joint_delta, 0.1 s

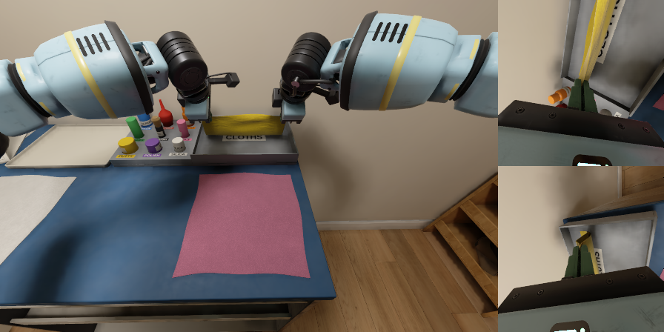R joints 140 19 -108 78 -101 65 -27, 703 -101 104, 56 0 -83, -83 0 -56, 2. L joints 132 23 -96 79 72 -72 -30, 703 117 104, 55 0 -84, -84 -1 -55, 2. Torso joints 335. Base. Head 0 45. Camera 219 0 388, 71 0 -71, 0 -100 0

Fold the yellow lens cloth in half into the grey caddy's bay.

R499513493540482498533498 L504514479542495509533498 B500500500
